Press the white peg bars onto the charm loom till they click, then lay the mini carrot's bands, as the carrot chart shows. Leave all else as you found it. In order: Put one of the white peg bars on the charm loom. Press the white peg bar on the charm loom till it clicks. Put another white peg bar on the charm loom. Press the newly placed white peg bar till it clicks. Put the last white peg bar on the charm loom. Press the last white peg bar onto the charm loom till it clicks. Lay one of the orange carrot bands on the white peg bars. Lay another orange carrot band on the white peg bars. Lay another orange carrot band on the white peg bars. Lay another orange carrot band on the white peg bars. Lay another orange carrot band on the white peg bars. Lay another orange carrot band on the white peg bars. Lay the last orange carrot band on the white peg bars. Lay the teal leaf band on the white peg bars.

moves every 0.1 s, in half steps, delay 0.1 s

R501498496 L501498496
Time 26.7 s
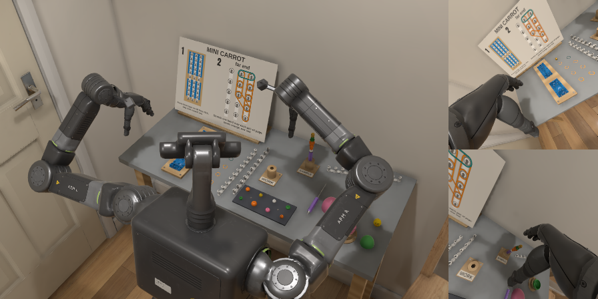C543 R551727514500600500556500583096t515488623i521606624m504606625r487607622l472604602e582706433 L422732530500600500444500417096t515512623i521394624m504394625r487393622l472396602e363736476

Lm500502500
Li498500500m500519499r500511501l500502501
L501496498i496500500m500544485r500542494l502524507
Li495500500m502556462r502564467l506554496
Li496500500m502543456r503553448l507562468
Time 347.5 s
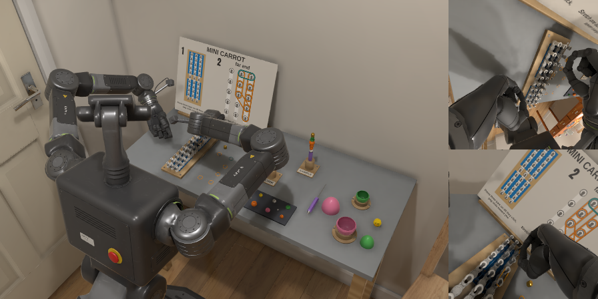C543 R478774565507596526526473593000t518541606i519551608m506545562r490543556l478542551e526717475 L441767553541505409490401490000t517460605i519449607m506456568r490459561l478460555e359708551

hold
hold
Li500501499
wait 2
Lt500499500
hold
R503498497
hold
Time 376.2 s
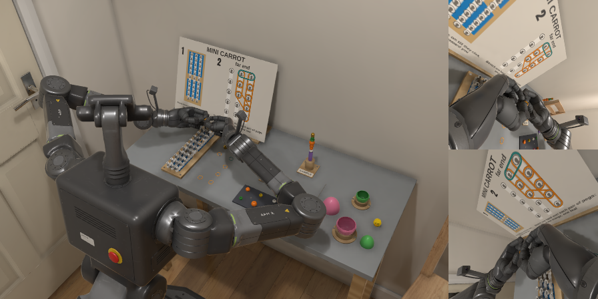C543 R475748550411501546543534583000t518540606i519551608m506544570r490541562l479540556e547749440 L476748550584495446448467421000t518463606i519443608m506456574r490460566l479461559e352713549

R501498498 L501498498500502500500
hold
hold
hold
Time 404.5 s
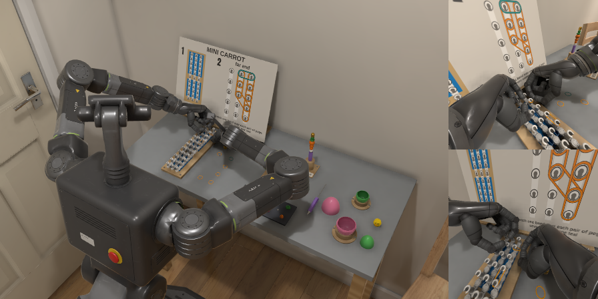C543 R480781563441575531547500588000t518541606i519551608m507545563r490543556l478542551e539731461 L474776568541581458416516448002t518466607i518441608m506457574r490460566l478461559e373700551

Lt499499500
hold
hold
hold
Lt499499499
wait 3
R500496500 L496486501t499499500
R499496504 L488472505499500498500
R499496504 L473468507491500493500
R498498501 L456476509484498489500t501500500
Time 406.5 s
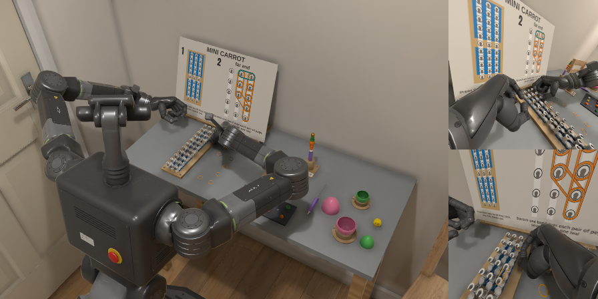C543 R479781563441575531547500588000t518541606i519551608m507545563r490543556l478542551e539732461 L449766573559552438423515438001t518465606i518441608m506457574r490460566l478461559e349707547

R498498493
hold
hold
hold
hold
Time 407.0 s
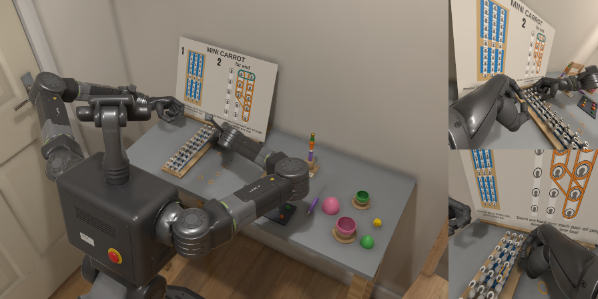C543 R479781562441575531547500588000t518541606i519551608m507545563r490543556l478542551e540732460 L448765573560549437423515438001t518465606i518441608m506457574r490460566l478461559e348708547

R498494493497506495500
R495490488494514490500
R493486488492516485500
R494486490487514480500
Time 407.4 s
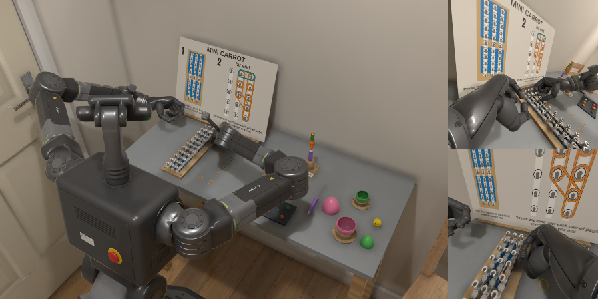C543 R478781561446578533552500585000t518541606i519551608m507545563r490543556l478542551e539732461 L448766573560550437423515438001t518465606i518441608m506457574r490460566l478461559e348708547

R495482496484510475500
R494482498481508472500e464444542
R496482499479508469500
R494484498478508469500
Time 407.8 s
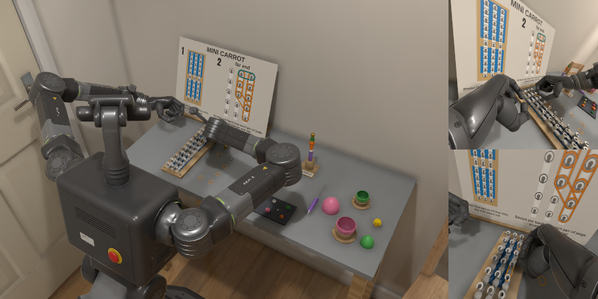C543 R478778560463589527558500581000t518541606i519551608m507545563r490543556l478542551e534724467 L448766573560550437423515438001t518465606i518441608m506457574r490460566l478461559e348708547

R492486498476508468500
R492488500474508468500
R489490501476506468500
R485494502478506473500e434472542
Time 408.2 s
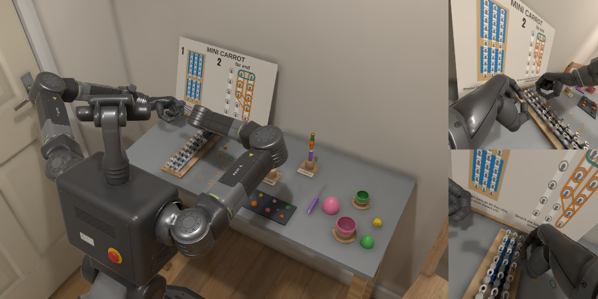C543 R477777560484598512563501578000t518541606i519551608m507545563r490543556l478542551e524715476 L448766573560550437423515438001t518465606i518441608m506457574r490460566l478461559e348708547

R485494500482506476500
R487494501486506482500
R492496498491504489500
hold
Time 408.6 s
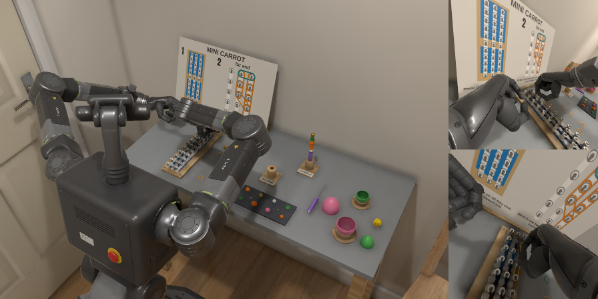C543 R475776560499600501566500575000t518541606i519551608m507545563r490543556l478542551e513711483 L448766573560550437423515438001t518465606i518441608m506457574r490460566l478461559e348708547

hold
hold
hold
R499498498502492501500t501509494i502489492
R499498498502482501500t501510494
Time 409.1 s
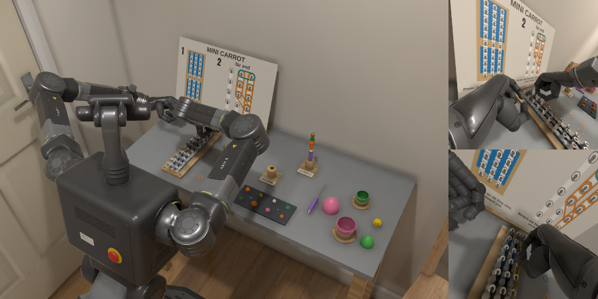C543 R475776560500600500566500575000t518541606i519551608m507545563r490543556l478542551e511711484 L448765573560550437423515438001t518465606i518441608m506457574r490460566l478461559e348708547

R499498498500470500500
R499496496500464500500
R499496496500462500500
R497496495500462500500e525502484
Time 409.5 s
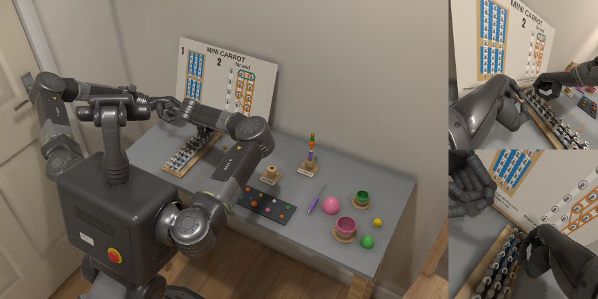C543 R475776560500600500549500587000t518541606i520551608m507545563r490543556l478542551e515711481 L448766573560550437423515438001t518465606i518441608m506457574r490460566l478461559e348708547

R497498497500460500500
R497496497502460501500
R497496497502460501500
R499496496502460501500e521504485
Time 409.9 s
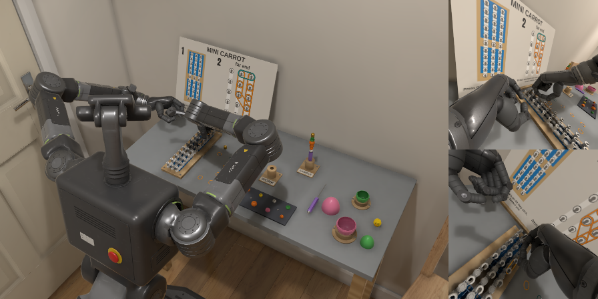C543 R474776560500600500524500597000t518541606i520551608m507545563r490543556l478542551e520712478 L448766573560550437423515438001t518465606i518441608m506457574r490460566l478461559e348708547

R497498495500460500500
R499496496500462500500
R497496497499460502500
R499496498501460502500
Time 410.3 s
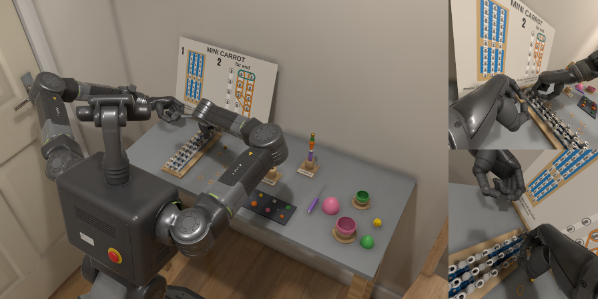C543 R474776560501600500496500600000t518541606i520551608m507545563r490543556l478542551e524713475 L448766573560550437423515438001t518465606i518441608m506457574r490460566l478461559e348708547

R497496495502460501500
R496496493500460500500
R495496495500460500500
R495498495500460500500e504518499
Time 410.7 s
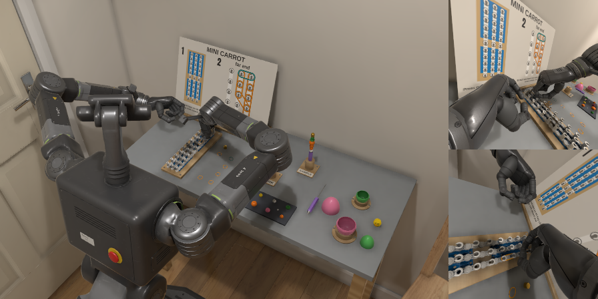C543 R473776560500600500469500595000t518541606i520551608m507545563r490543556l478542551e527716473 L448766573560550437423515438001t518465606i518441608m506457574r490460566l478461559e348708547

R494498492500460500500
R494496492500460500500
R494498492500460500500
R494498492500460500500
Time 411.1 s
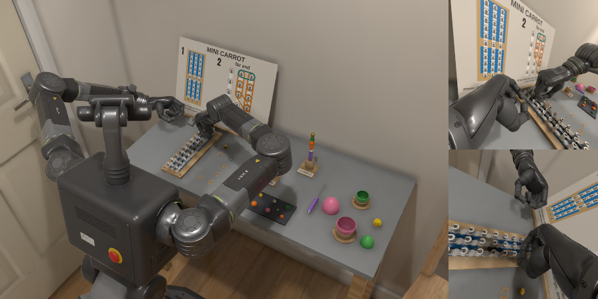C543 R472776559500600500445500583000t518541606i520551608m507545563r490543556l478542551e528720473 L448766573560550437423515438001t518465606i518441608m506457574r490460566l478461559e348708547

R494498492500460500500
R494498492500462500500
R494498492500468500500
R494498492500474500500
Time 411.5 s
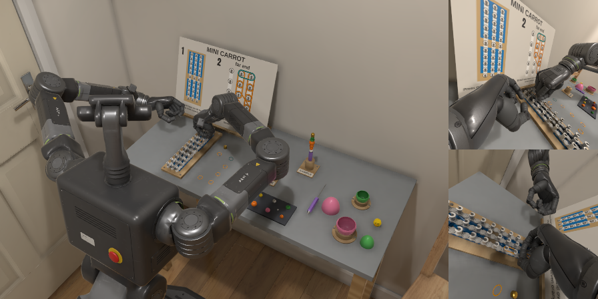C543 R472776559500600501425500566000t518541606i520551608m507545563r490543556l478542551e527726475 L448766573560550437423515438001t518465606i518441608m506457574r490460566l478461559e348708547

R496498493498484499500
hold
hold
hold
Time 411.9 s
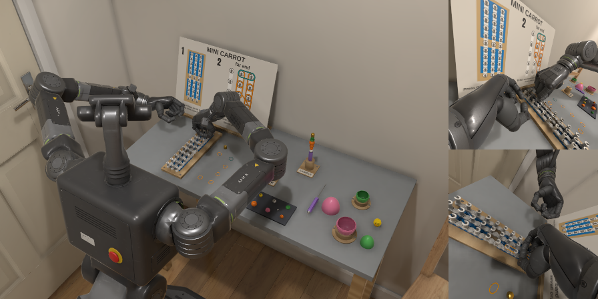C543 R472776559500600500419500559000t518541606i520551608m507545563r490543556l478542551e525728476 L448766573560550437423515438001t518465606i518441608m506457574r490460566l478461559e348708547

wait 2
L499498496503492505500
L498496493506486510500
L495496488510478515500
L495496486512472518500
L495496486513468520500
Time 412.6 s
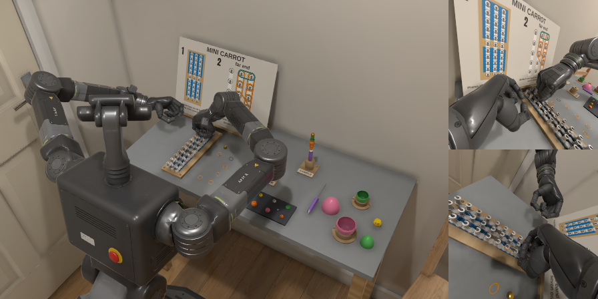C543 R471776559500600500419500559000t518541606i520551608m507545563r490543556l478542551e525728476 L447766573562555444428513432001t518465606i518441608m506457574r490460566l478461559e345705545

L495494486513468520500
L495494486515468521500
L498496485515468521500
L498498485513468520500
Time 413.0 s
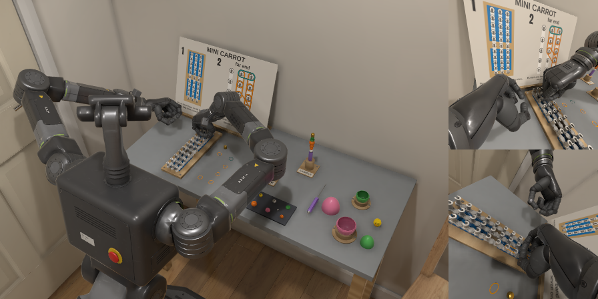C543 R471776559500600500419500559000t518541606i520551608m507545563r490543556l478542551e525728476 L447766571564568464443510419001t518465606i518441608m506457574r490460566l478461559e339700540

L497498487513468520500
L497496487513468522500e521466498
L498496485514468523500e535460501
L498496485515468521500e545458504
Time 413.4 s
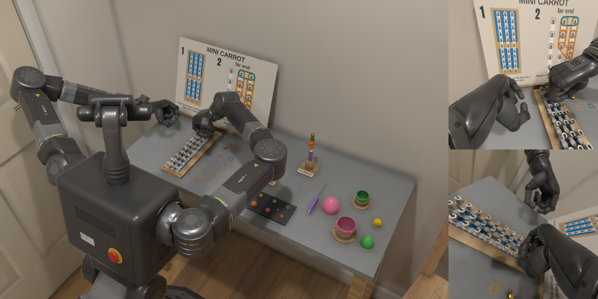C543 R471776559500600500419500559000t518541606i520551608m507545563r490543556l478542551e525728476 L446766570559579484461511409001t518465606i518441608m506457574r490460566l478461559e340696538

L497498487513468520500e552462506
L499498487507468521500e565456506
L499498487499468520500e559464506
L499498489487474515500e541478503
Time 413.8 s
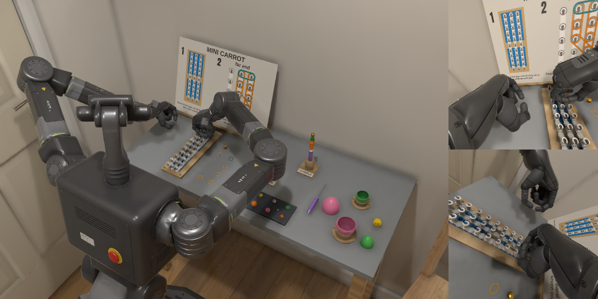C543 R471776559500600500419500559000t518541606i520551608m507545563r490543556l478542551e525728476 L445767568549587502480514403001t518465606i518441608m506457574r490460566l478461559e349687539

L496500491474478511500e520490501
L498500493467480507500e508498502
L498498493463482504500e503508505
L498500493463482504500e500514508
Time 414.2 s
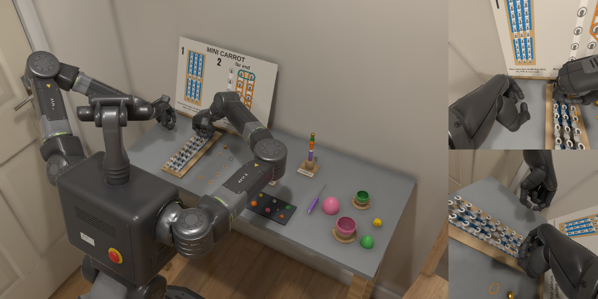C543 R471776559500600500419500559000t518541606i520551608m507545563r490543556l478542551e525728476 L444767567541591497496498400001t518465606i518441608m506457574r490460566l478461559e354684539

L498498493465482505500
L498500493463482504500
L498500493463484504500
L498500493465484505500
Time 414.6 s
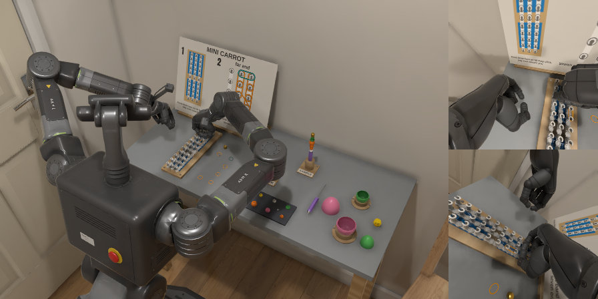C543 R471776559500600500419500559000t518541606i520551608m507545563r490543556l478542551e525728476 L443768565540589479509474404001t518465606i518441608m506457574r490460566l478461559e355686540

L498502493465482505500
L498502493465482505500
L496502493463482504500
L496500491463482504500
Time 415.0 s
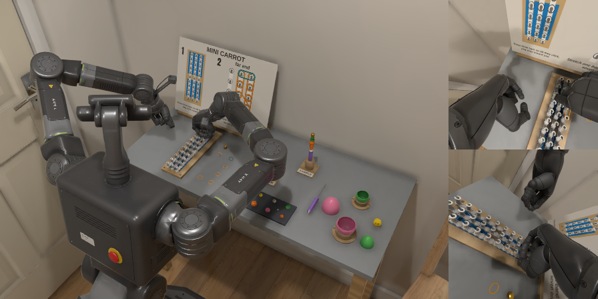C543 R471776559500600500419500559000t518541606i520551608m507545563r490543556l478542551e525728476 L443768564541583463521452415001t518465606i518441608m506457574r490460566l478461559e357687541

L498502491463482504500
L501502490466482503500
L499502489466482503500
L499500489465482505500
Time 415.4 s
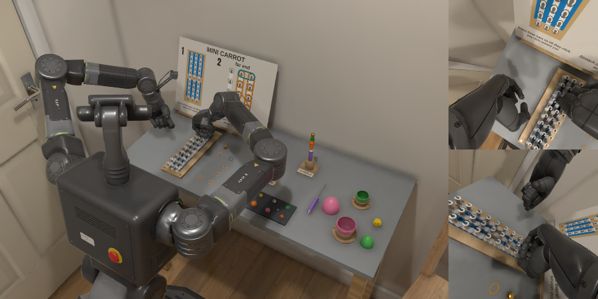C543 R471776559500600500419500559000t518541606i520551608m507545563r490543556l478542551e525728476 L443769562545573449532433433001t518465606i518441608m506457574r490460566l478461559e358690544

L499502489465484505500
L501504490463484504500
L499504489463482504500
L499502489465482505500
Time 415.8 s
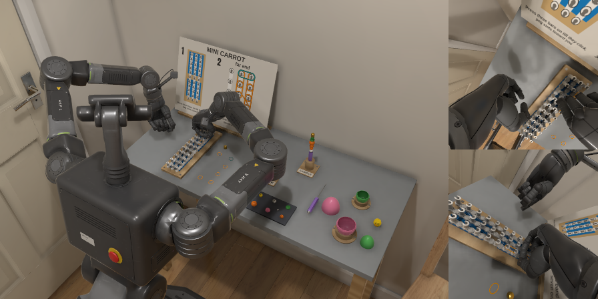C543 R471776559500600500419500559000t518541606i520551608m507545563r490543556l478542551e525728476 L443769560549561438541421455001t518465606i518441608m506457574r490460566l478461559e361694546

L497502489465482505500
L499502489466482503500
L499504489464482502500
L499504487466482503500
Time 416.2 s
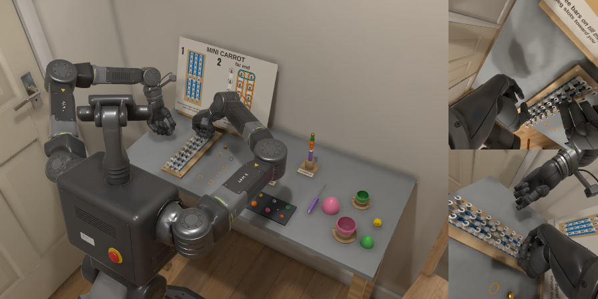C543 R471776559500600500419500559000t518541606i520551608m507545563r490543556l478542551e525728476 L443770558556546431548414481001t518465606i518441608m506457574r490460566l478461559e362699548

L497504487465484505500
L499502489472486505500
L498502491479490502500
L500500494487494501500
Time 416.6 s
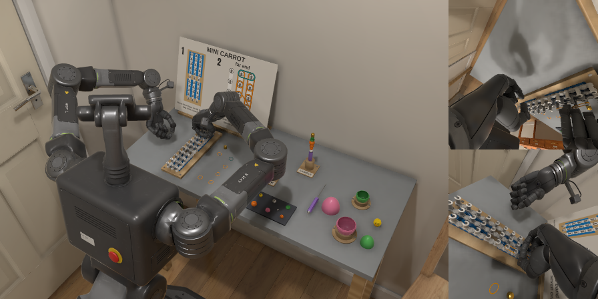C543 R471776559500600500419500559000t518541606i520551608m507545563r490543556l478542551e525728476 L443770556563532429551414507001t518465606i518441608m506457574r490460566l478461559e363704550

hold
hold
hold
hold
hold
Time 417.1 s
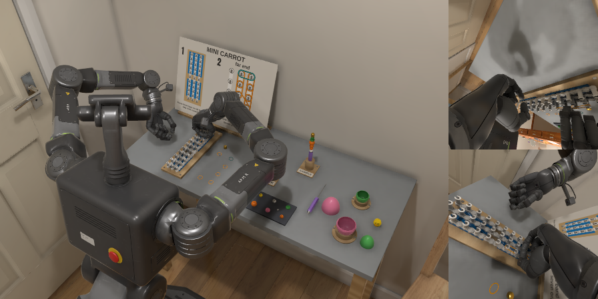C543 R471776559500600500419500559000t518541606i520551608m507545563r490543556l478542551e525728476 L443770556565528429551415513001t518465606i518441608m506457574r490460566l478461559e363705551

hold
R496498493500498500500
R494500492
R494502492
R495504495
R495504495
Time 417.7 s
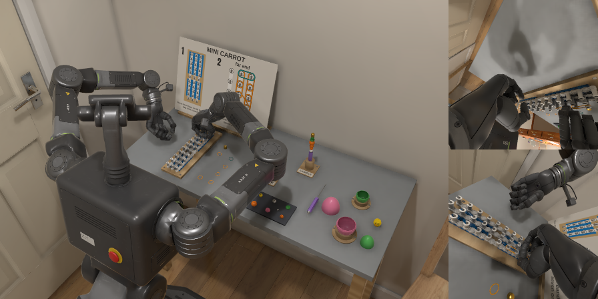C543 R471776559500600500418499558000t518541606i520551608m507545563r490543556l478542551e525728476 L443770556565528429551415513001t518465606i518441608m506457574r490460566l478461559e363705551

R497504495
R498502493
hold
hold
hold
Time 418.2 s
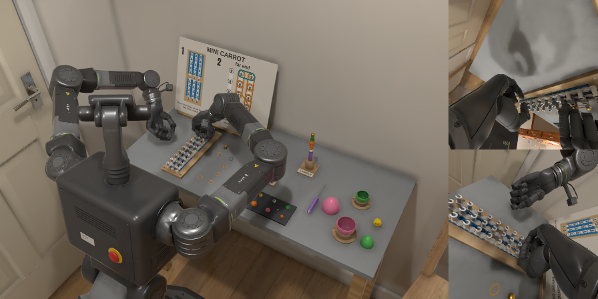C543 R471777559500600500418499558000t518541606i520551608m507545563r490543556l478542551e525729476 L443770556565528429551415513001t518465606i518441608m506457574r490460566l478461559e363705551

hold
R500500492
R503500488e503494497
R506500485
R508500486
R511502484501498504500
